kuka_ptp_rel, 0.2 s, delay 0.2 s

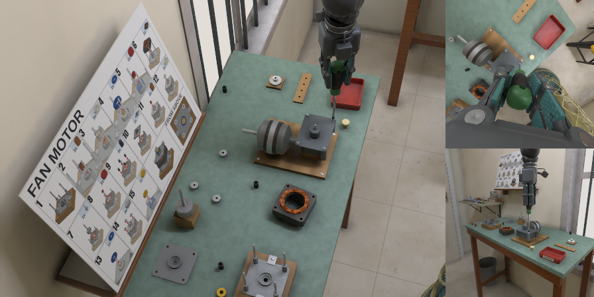R joints 120 46 58 122 -77 -72 -50, 618 -165 244, 0 0 -100, -89 -46 0, 31. Torso joints 718. Camera 446 786 1278, 27 -53 -80, -93 -34 -9

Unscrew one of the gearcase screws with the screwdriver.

PTP_REL {A1 -1.42, A2 0.39, A3 1.73, A4 -0.41, A5 0.18, A6 -1.26, A7 -22.08}
GRIP(19.7)
